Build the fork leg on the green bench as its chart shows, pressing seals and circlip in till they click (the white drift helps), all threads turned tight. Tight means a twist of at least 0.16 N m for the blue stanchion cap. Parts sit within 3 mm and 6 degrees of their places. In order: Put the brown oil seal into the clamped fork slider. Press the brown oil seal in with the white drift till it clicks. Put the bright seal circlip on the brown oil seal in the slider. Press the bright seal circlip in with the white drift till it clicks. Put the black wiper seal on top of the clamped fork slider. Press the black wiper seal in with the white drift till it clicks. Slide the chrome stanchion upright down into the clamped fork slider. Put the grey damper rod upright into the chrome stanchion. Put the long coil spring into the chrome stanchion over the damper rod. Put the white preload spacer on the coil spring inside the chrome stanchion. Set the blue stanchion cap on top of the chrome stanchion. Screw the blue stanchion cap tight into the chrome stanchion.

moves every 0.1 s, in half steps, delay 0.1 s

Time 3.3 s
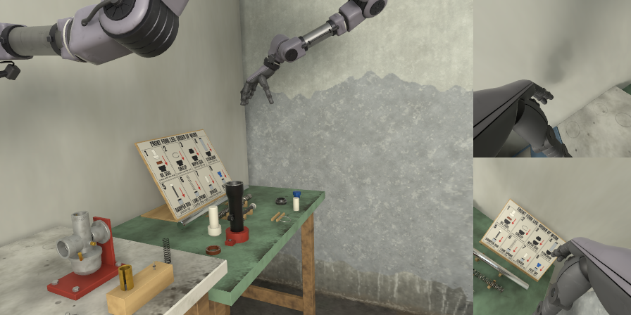C510 R520506583500600500412500547096t515488623i526605624m505606625r484606622l460602603e616427554 L367519414500600500588500453096t515512623i526395624m505394625r484394622l460398603e466469385

hold
Lm500502500
Lm500519499r501511501l500502501
Lm500544485r504542494l505524507
Lm500556462r505563467l511553495
Li500501500m500542456r504552447l512561467
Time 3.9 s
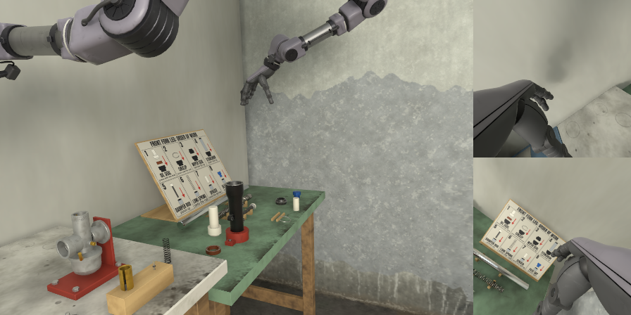C510 R520506583500600500412500547096t515488623i526605624m505606625r484606622l460602603e616427554 L367519414500600500588500453081t515512623i526395624m505438610r488436615l466424610e466469385

Lm500519468r501524456l507540453
Lr500505478l502512465
Li500499500m500501493r500501493l499499484
Lm500500495r500500495l500499494
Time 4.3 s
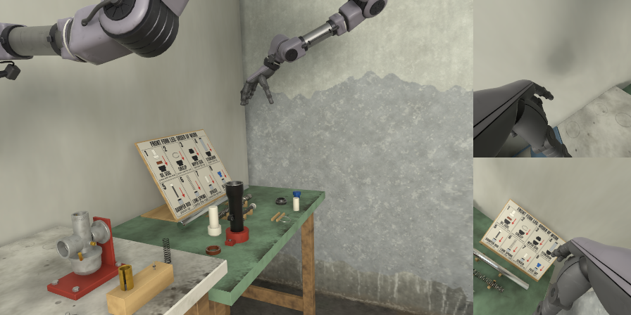C510 R520506583500600500412500547096t515488623i526605624m505606625r484606622l460602603e616427554 L367519414500600500588500453072t515512623i526395624m505457578r489461570l473463563e466469385

Lr500499496
Rr501490501l500498501 Ll500500498
Rr504458494l505476507
Rr505437467l511447495
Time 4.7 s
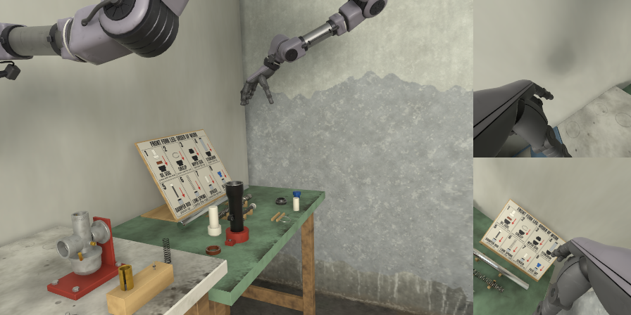C510 R520506583500600500412500547096t515488623i526605624m505606625r485591623l462596606e616427554 L367519414500600500588500453072t515512623i526395625m505456574r489460566l473462560e466469385

Rr504448447l512439467
Rr501476456l507460453
Rr500495478l502488465
Rr500499493l499502484
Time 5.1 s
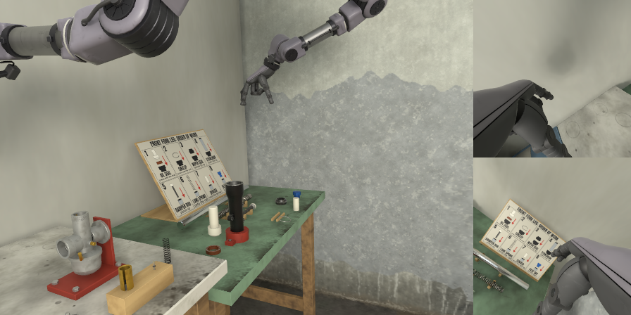C510 R520506583500600500412500547096t515488623i526605624m505606625r489540571l473536566e616427554 L367519414500600500588500453072t515512623i526395625m505456574r489460566l473462560e466469385

Rr500500495l500501494 Li500501500
R494504506504500498500t500503501i500497501m500496500l500500496 L508508500500502500500t500497501i500504501
R479514513510500497500t500507501i499493501m500493500 L518518501500506500500t500493501i499507501
R476516507510498497500t500510501i499490501m500490500 L530530502500512500500t500490501i499509501
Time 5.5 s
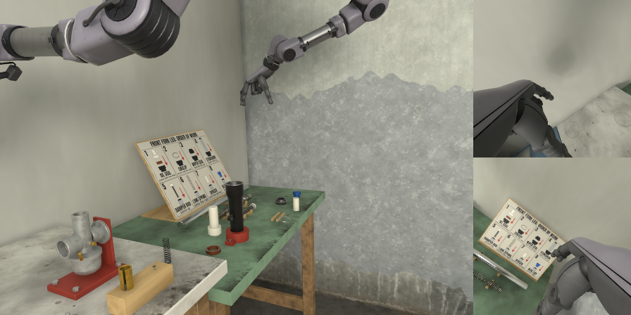C510 R519507585501600503412499547096t515491624i526602625m505603625r489540567l473537560e615437548 L368521414500600500587500451067t515509624i525399625m505456574r489460566l473462560e468469385

Rt500511501i499490500m500489500 L538538502498516498500t500489500i499510500
Rt500511500i499490500m500489500 L542540506500516498500t500490498i499510497
R500500502t500511500i499490500m500489500 L540536506500514498500t500489493i499510492
Rt500511500i499489500m500489500 L524524501500508500500t500489489i499510489
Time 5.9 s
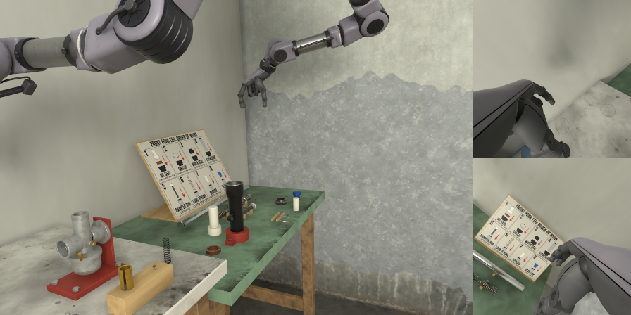C510 R517508585502600506411499546070t515504625i524589626m505589625r489540566l473537560e613444544 L377528415501600499581499442045t515495622i524413623m505456574r489460566l473462560e473472383

Rt500511500i499490500m500489500 L508510500t500495493i500504493
Ri500498500m500497500r500500499 Lt500496493i500504493
Rt502529494i499488498m500487497r500500497l500501498 Lt500496500i500504499
Rt500499500i500498500m500498500r500501500l500501500 Lt500500499i500500499
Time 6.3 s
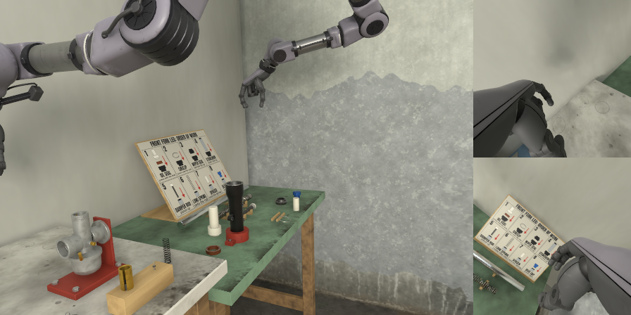C510 R517508585502600506411499546045t515519624i523580625m505579625r489540565l473538559e613444544 L378530415501600499581499441034t515487613i524421613m505456574r489460566l473462560e474473382

Rt500497500i500498500m500498500r500500501l500500501 Lt500498499i500502499
Lt500489497i499511496m500500498r500500498l500500498 B499497500
Lt500500498i500501498m500500501r500499500l500500499 B495490500
Lt500497499i500503499m500500499r500500499 B489480500
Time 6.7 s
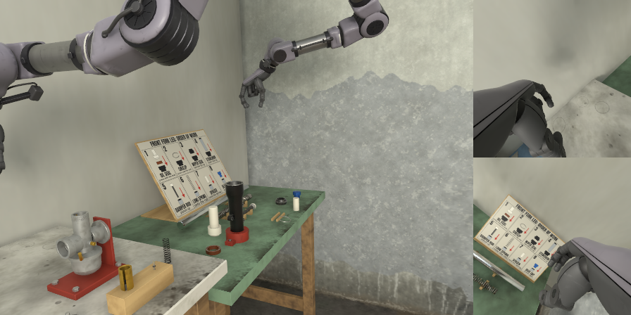C510 R517508585502600506411499546046t515517624i523577625m505577625r489540566l473538560e614444545 L378529416501600499581499441024t515481612i523428611m505456573r489460565l473462558e475473383

Lt500505499i501494501m500500501r500500501l500500501 B483470500
Lt500503499 B478460500
B474453499
B472448499
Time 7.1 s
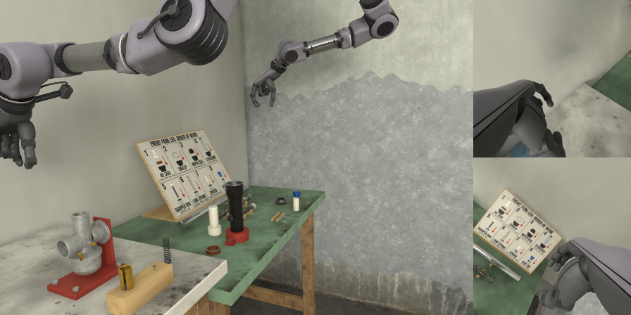C510 R533508595502600506411499546046t515516624i523577625m505577625r489540566l473538560e629444555 L394530426501600499581499441032t515486611i524422612m505456574r489460566l473462559e490473393

B470443500
B469441500
B468441500
B468443499
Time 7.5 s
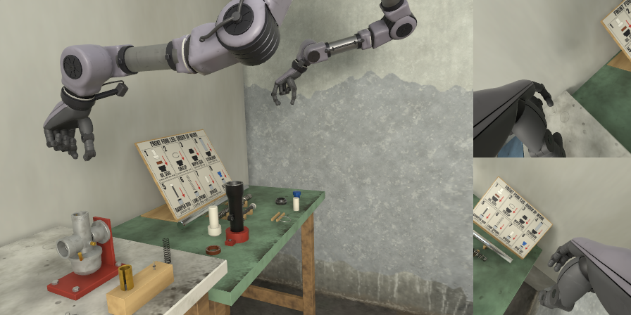C510 R557508611502600506411499547046t515516624i523577625m505577625r489540566l473538560e653444570 L417530442501600499581499441032t515486611i524422612m505456574r489460566l473462559e514473409

B470445499
B473450500
R498500500 B477457500
L498498498 B480464500
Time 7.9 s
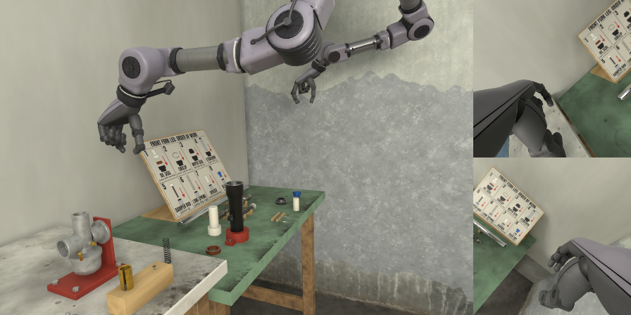C510 R577508625502600506412499547046t515516624i523577625m505577625r489540566l473538560e674444584 L438530455501600499581499441032t515486611i524422612m505456574r489460566l473462559e534473422

B486473500
B491483500
hold
hold
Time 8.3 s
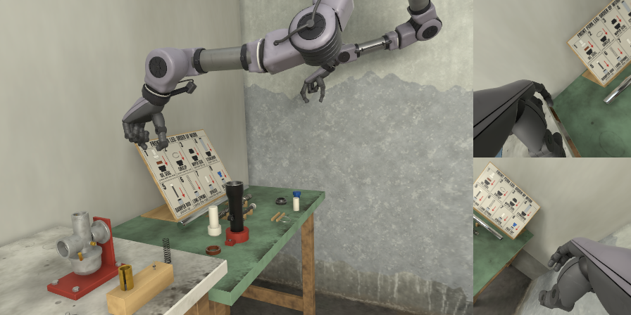C510 R586508630502600506412499547046t515516624i523577625m505577625r489540566l473538560e682444589 L446530461501600499581499441032t515486611i524422612m505456574r489460566l473462559e542473427

hold
hold
hold
hold
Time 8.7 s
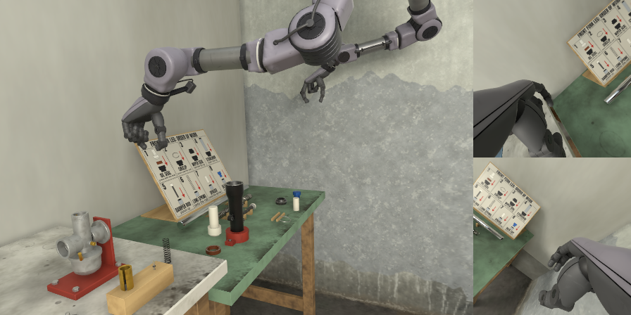C510 R585508629502600506412499547046t515516624i523577625m505577625r489540566l473538560e681444589 L445530460501600499580499441032t515486611i524422612m505456574r489460566l473462559e542473427

hold
R500504500 L500504500
R500514500e500514500 L500514500e500514500
R500528500e502526502 L500526500e500530500
R500540500e500540502 L502540500e500542500
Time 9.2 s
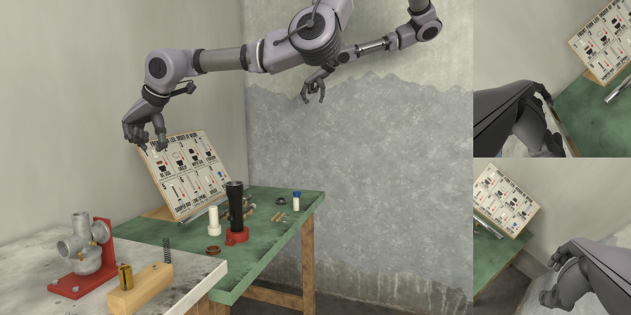C510 R585511629502600506412499547046t515516624i523577625m505577625r489540566l473538560e681447588 L445532460501600499580499441032t515486611i524422612m505456574r489460566l473462559e542476427

R500550500e498552494 L500550500e500544502
R500554500e497558490 L500556500e500544504
R500546500e498548494 L500548500e500542502
R500542500e500542498 L500542500e500542500
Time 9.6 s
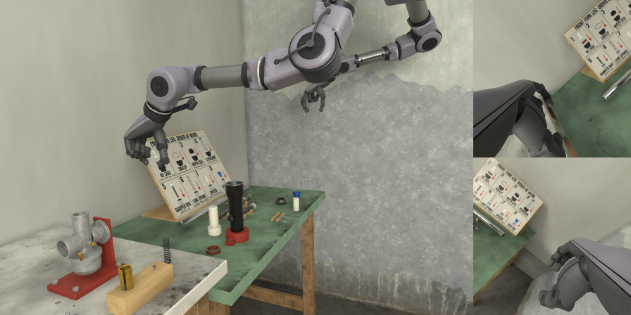C510 R585521630502600506412499547046t515516624i523577625m505577625r489540566l473538560e681458587 L445543460501600499580499441032t515486611i524422612m505456574r489460566l473462559e542485428

R500540500e500540502 L500538500e500542500
R500540500e500540502 L500540500e500542500
R500542500e500542500 L500542500e500542500
R500542500e500542500 L500542500e500542500
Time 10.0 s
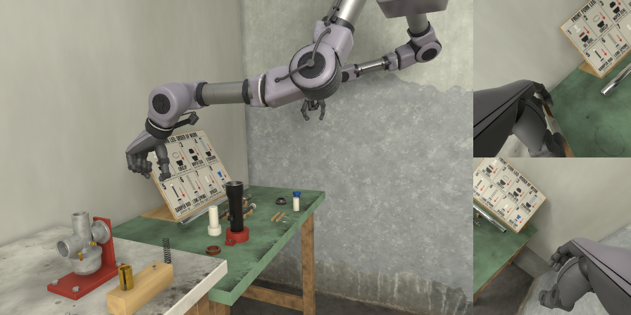C510 R585531630502600506412499547046t515516624i523577625m505577625r489540566l473538560e681467587 L445552460501600499580499441032t515486611i524422612m505456574r489460566l473462559e542494428

R500542500e500542500 L500540500e500542500
R500540500e500540500 L500540500e500542500
R500536500e502534506 L500536500e500542498
R500522500e505518514 L500524500e500536496
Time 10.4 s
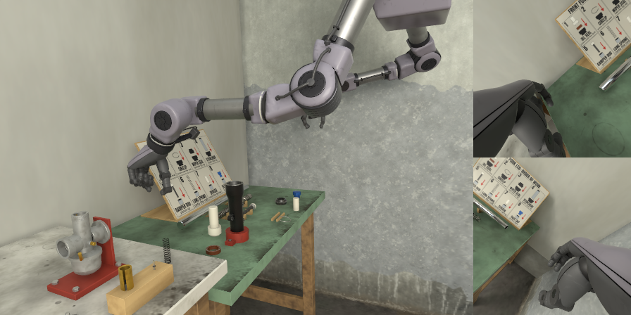C510 R585539629502600506412499547046t515516624i523577625m505577625r489540566l473538560e681476587 L445560460501600499580499441032t515486611i524422612m505456574r489460566l473462559e542503428

hold
hold
hold
hold
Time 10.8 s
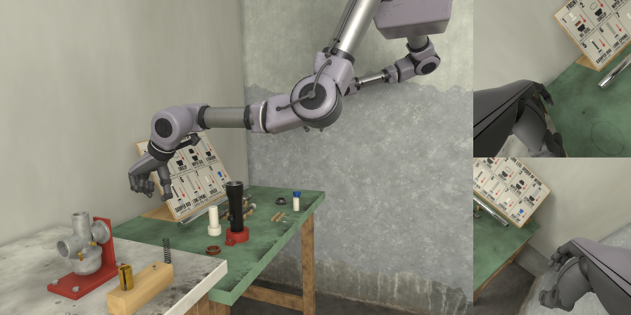C510 R585540630502600506412499547046t515516624i523577625m505577625r489540566l473538560e681476589 L445562460501600499580499441032t515486611i524422612m505456574r489460566l473462559e542505427

hold
L518516503500506500500
L536534506500512500500
L557554511500518500500
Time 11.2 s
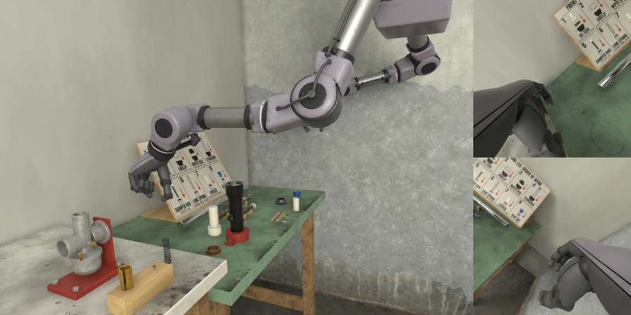C510 R585540630502600506412499547046t515516624i523577625m505577625r489540566l473538560e681476589 L447564460501600499579499438032t515486611i524422612m505456574r489460566l473462559e544506427

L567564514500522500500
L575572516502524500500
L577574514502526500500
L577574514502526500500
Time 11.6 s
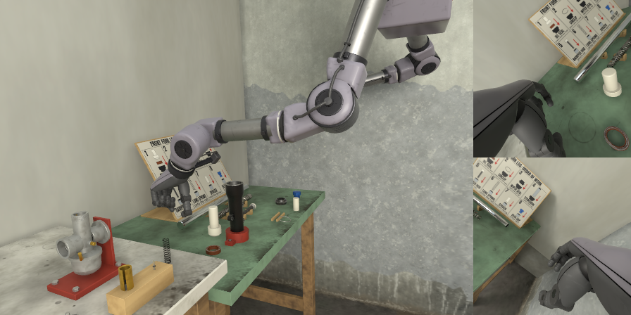C510 R585540630502600506412499547046t515516624i523577625m505577625r489540566l473538560e681476589 L462578463500600500568499427032t515486611i524422612m505456574r489460566l473462559e554509426

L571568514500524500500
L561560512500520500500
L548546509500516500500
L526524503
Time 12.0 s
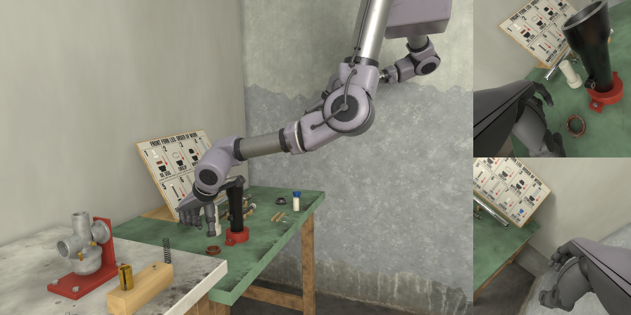C510 R585540630502600506412499547046t515516624i523577625m505577625r489540566l473538560e681476589 L476591466500600500555500416032t515486611i524422612m505456574r489460566l473462559e560511427

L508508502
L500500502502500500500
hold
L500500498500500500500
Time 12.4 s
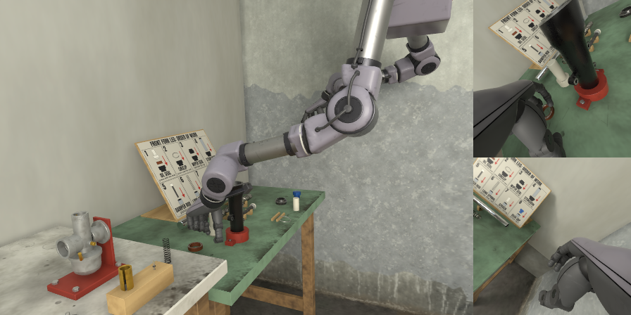C510 R585540630502600506412499547046t515516624i523577625m505577625r489540566l473538560e681476589 L478593467500600500553500415032t515486611i524422612m505456574r489460566l473462559e560511427

L498500500
L486500507500492500500
L471500516500484500500
L458500526500476500500
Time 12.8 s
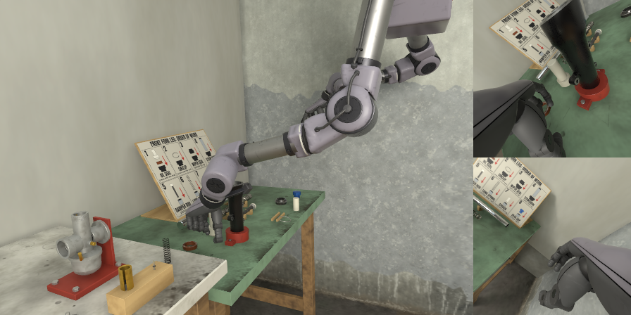C510 R585540629502600506412499547046t515516624i523577625m505577625r489540566l473538560e681476589 L476593467500600500556500417032t515486611i524422612m505456574r489460566l473462559e558511430

L450500529500472500500
L452500527500474500500
L463500520500478500500
L479500511
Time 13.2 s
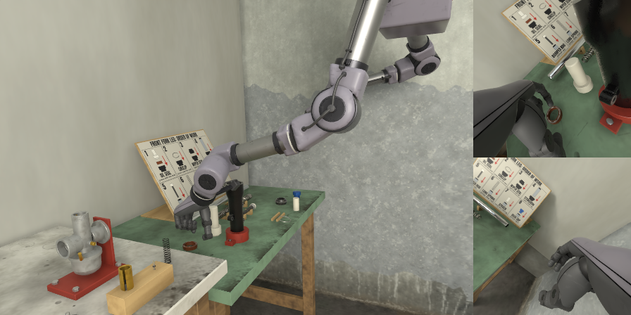C510 R585540630502600506412499547046t515516624i523577625m505577625r489540566l473538560e681476589 L467593473500600501570500429032t515486611i524422612m505456574r489460566l473462559e552510438

L494500504498496502500
hold
hold
L508496494500508500500
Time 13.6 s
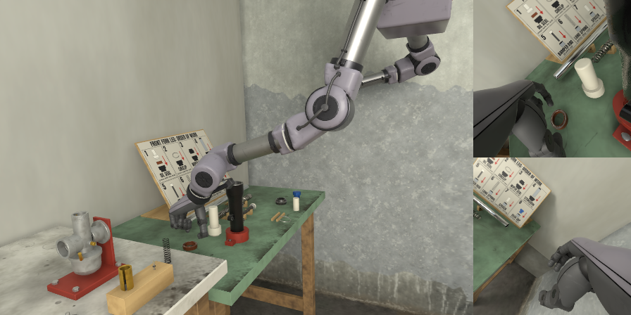C510 R585540630502600506412499547046t515516624i523577625m505577625r489540566l473538560e681476589 L465593474500600500573500431032t515486611i524422612m505456574r489460566l473462559e552510439

L519490491500516500500
L529486484500524500500
L531482484500528500500
L529482484502526498500
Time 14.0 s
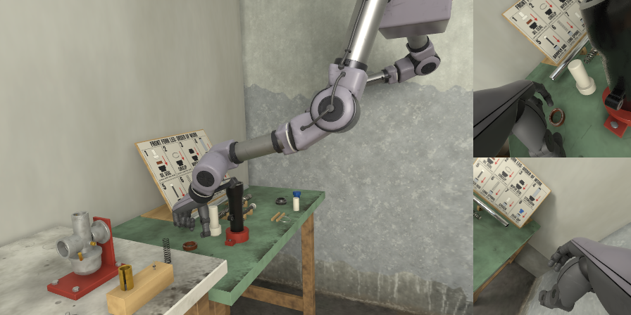C510 R585540630502600506412499547046t515516624i523577625m505577625r489540566l473538560e681476589 L470591472500600500563500423032t515486611i524422612m505456574r489460566l473462559e556511433

L525486487502522498500
L514492493500514500500
R500500500
hold
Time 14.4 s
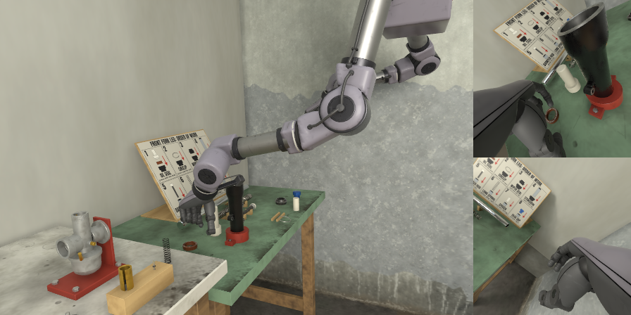C510 R585540630502600506412499547046t515516624i523577625m505577625r489540566l473538560e681476589 L474588469499600500552500415032t515486611i524422612m505456574r489460566l473462559e557511429

hold
hold
hold
B504502500
B516506500
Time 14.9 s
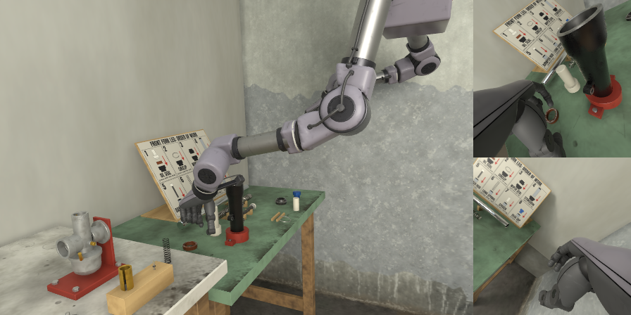C510 R585540629502600506412499547046t515516624i523577625m505577625r489540566l473538560e681476589 L473589469500600500552500415032t515486611i524422612m505456574r489460566l473462559e557511429

B532510500
B543513500
B546514500
B538513500
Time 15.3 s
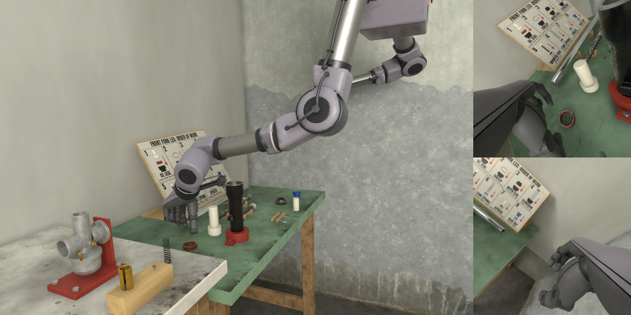C510 R568540633502600506412499547046t515516624i523577625m505577625r489540566l473538560e665476592 L456588473499600500552501415032t515486611i524422612m505456574r489460566l473462559e540511432

B525508500
hold
hold
hold
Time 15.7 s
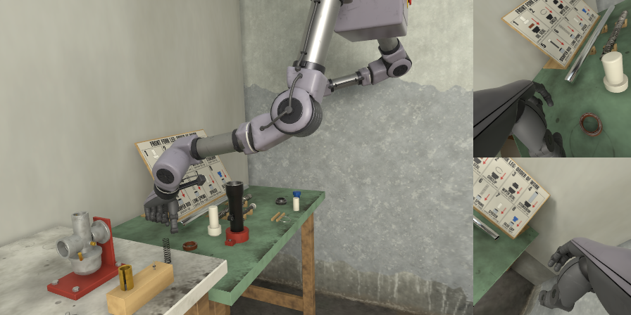C510 R562540634502600506412499547046t515516624i523577625m505577625r489540566l473538560e658476593 L450588474500600500552500415032t515486611i524422612m505456574r489460566l473462559e534511434

hold
hold
hold
hold
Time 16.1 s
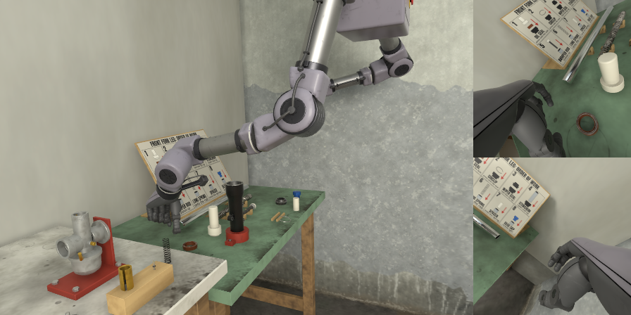C510 R562540634502600506412499547046t515516624i523577625m505577625r489540566l473538560e658476593 L451588474500600500552500415032t515486611i524422612m505456574r489460566l473462559e534511434

hold
L510504503500508500500
L524510505500516500500
L536516506500524500500
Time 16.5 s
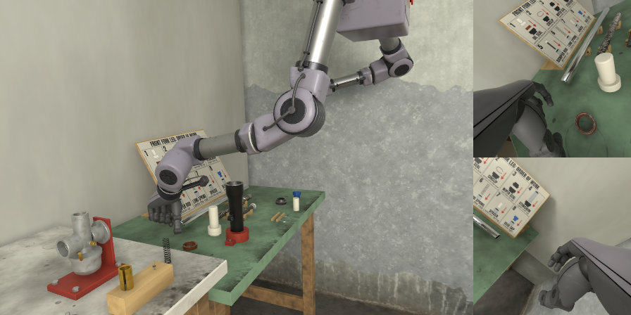C510 R562540634502600506412499547046t515516624i523577625m505577625r489540566l473538560e658476593 L453589474500600500548500412032t515486611i524422612m505456574r489460566l473462559e535511433

L542520508500528500500
L538518508500526500500
L530514508500520498500
L518508503500512498500
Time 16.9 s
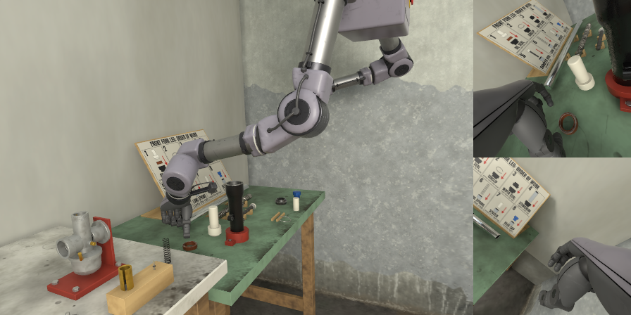C510 R562540634502600506412499547046t515516624i523577625m505577625r489540566l473538560e658476593 L461593476500600500531500405032t515486611i524422612m505456574r489460566l473462559e536511434

hold
hold
hold
L500522502
L502542502
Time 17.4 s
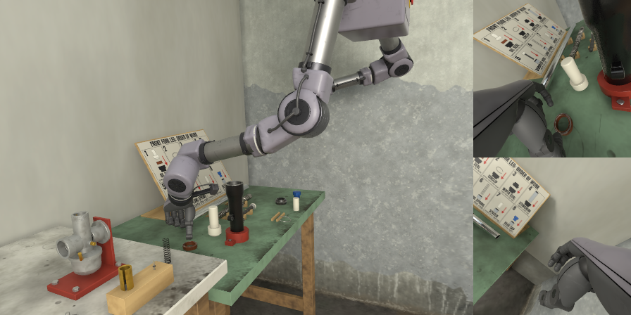C510 R562540634502600506412499547046t515516624i523577625m505577625r489540566l473538560e658476593 L461594476500600500529500404032t515486611i524422612m505456574r489460566l473462559e536511434

L502548502
L500538502
L500522500500500502500
L500508500
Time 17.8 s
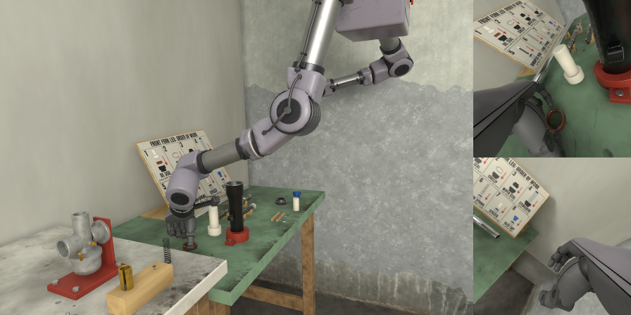C510 R562540634502600506412499547046t515516624i523577625m505577625r489540566l473538560e658476593 L461603476500600500529500404032t515486611i524422612m505456574r489460566l473462559e532510438

hold
Li500499500
Lt500499498i500501498
Lt500495498i500504498
hold
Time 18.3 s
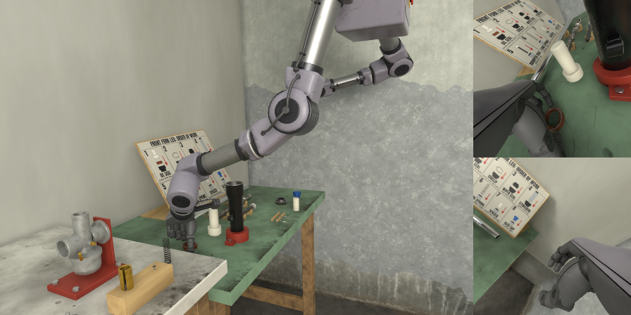C510 R562540634502600506412499547046t515516624i523577625m505577625r489540566l473538560e658476593 L462603476500600500529500404030t515485609i524423610m505456574r489460566l473462559e532510438

Lt500496499i500504499
Lt500496500i499505500
Lt500495500i499505500
Li500502500
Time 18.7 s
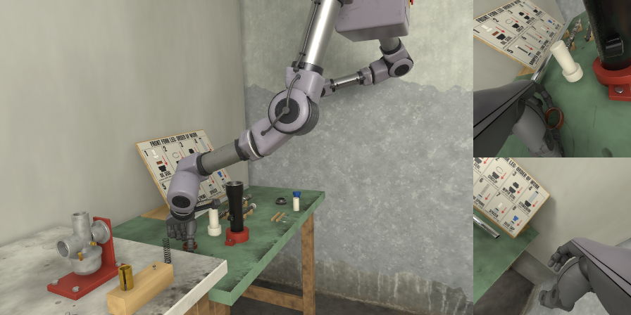C510 R562540634502600506412499547046t515516624i523577625m505577625r489540566l473538560e658476593 L461603476500600500529500404023t515480609i523428610m505456574r489460566l473462559e532510438

Lt500499499i500501499m500500499r500500499
L500496500i500501499m500500497r500500497l500500498
L500482500t501499499i500503499
L502462500m500500497r500500497l500500497
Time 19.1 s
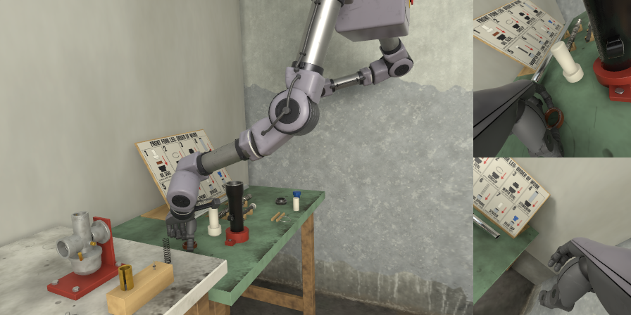C510 R562540634502600506412499547046t515516624i523577625m505577625r489540566l473538560e658476593 L461601476500600500529500404022t515479608i523429609m505456572r489460564l473462558e533511437

L514438503500504500500t500498500m500500497r500499498
L526420505500508500500t500498500i500502500r500499498l500499498
L534406508498512500500m500500498
L539400510498514498500t500498500i500502500
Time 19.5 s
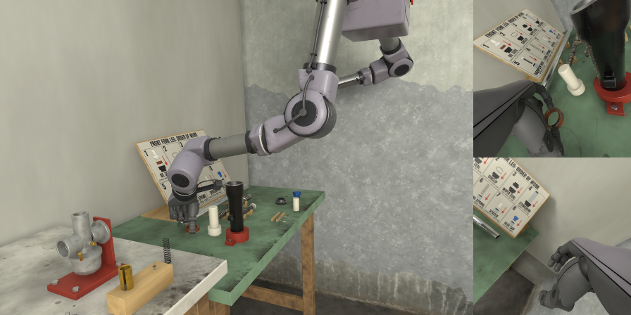C510 R562540634502600506412499547046t515516624i523577625m505577625r489540566l473538560e658476593 L466586477499600499524500403020t516478608i523430609m505456569r488459561l473462556e542512431

L541396510500514500500t500498500
L546398507500514502500t500498500
L552400507500514502500i500502499
L558408509500514502500t500497499
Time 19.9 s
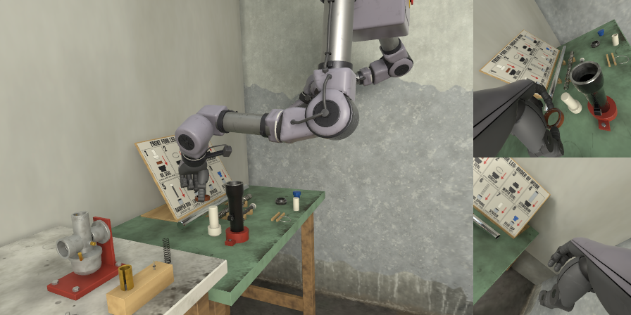C510 R562540634502600505412499547046t515516624i523577625m505577625r489540566l473538560e658476593 L475564479497600499515499401019t515477608i523431609m505456568r488459561l473461555e552512425

L569434520500514500500
L578462533500514496500i500502500
L574490538502512494500t500498500
L556506533502508494500
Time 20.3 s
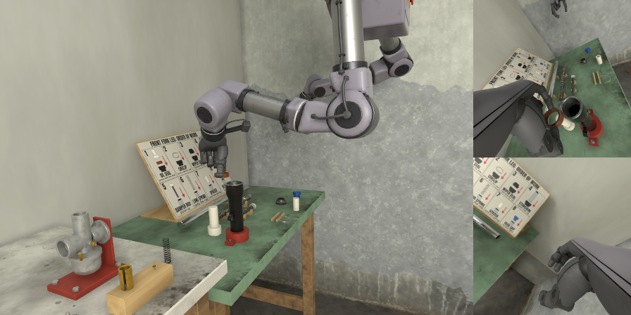C510 R562540634502600506412499547046t515516624i523577625m505577625r489540566l473538560e658476593 L490555485498600500505500400018t515476608i523431609m505456568r488459561l473461555e564513431

L531508518i500503499
L510504507500502498500
hold
hold
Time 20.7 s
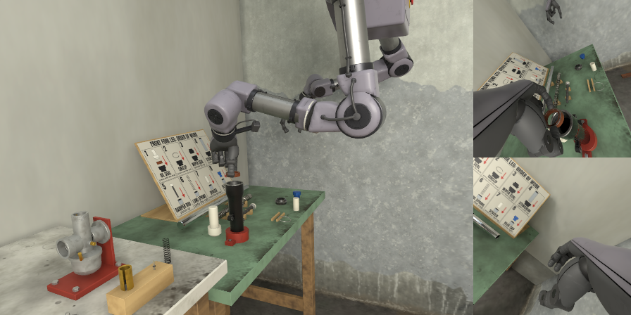C510 R562540634502600506412499547046t515516624i523577625m505577625r489540566l473538560e658476593 L494556487500600500503500400017t515476608i523432609m505456568r488459561l473461555e567513435

L500508500498500508500
L502514500497500518500
L504518502497500520500
L504516500497500518500
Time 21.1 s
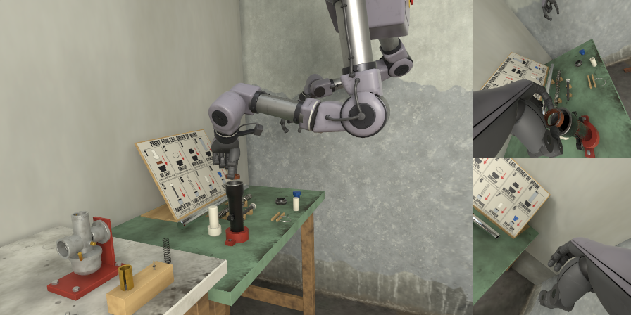C510 R562540634502600506412499547046t515516624i523577625m505577625r489540566l473538560e658476593 L494558487490600498503499400017t515476608i523432609m505456568r488459561l473461555e572513438

L502512500499500512500
L502510500
L502506500500500500500
L504504500500500494500
